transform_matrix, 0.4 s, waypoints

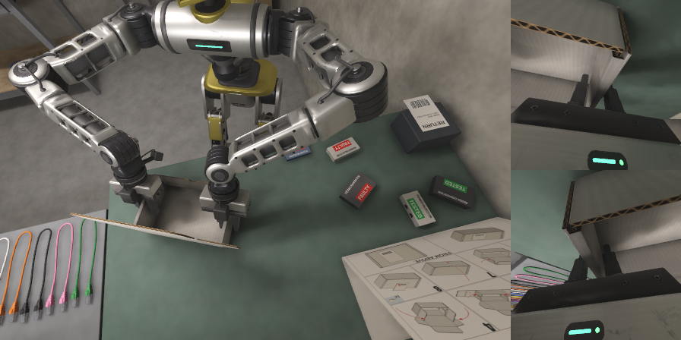R 525 -118 39, 42 1 -91, 0 100 0, 28. L 526 117 39, 42 1 -91, -1 100 1, 28. Base. Camera 612 254 641, -38 -15 -91, -19 98 -8
right matrix: -0.907 -0.004 0.421 0.525 -0.001 1.000 0.005 -0.118 -0.421 0.004 -0.907 0.039; gripper: 0.028
left matrix: -0.908 -0.012 0.418 0.526 -0.009 1.000 0.011 0.117 -0.418 0.006 -0.908 0.039; gripper: 0.028
base: 0.000 0.000 0.000

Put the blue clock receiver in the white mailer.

right matrix: -0.907 -0.004 0.420 0.521 -0.004 1.000 0.001 -0.122 -0.420 -0.001 -0.907 0.105; gripper: 0.037
left matrix: -0.949 0.077 0.306 0.496 0.090 0.996 0.027 0.139 -0.302 0.053 -0.952 0.118; gripper: 0.044
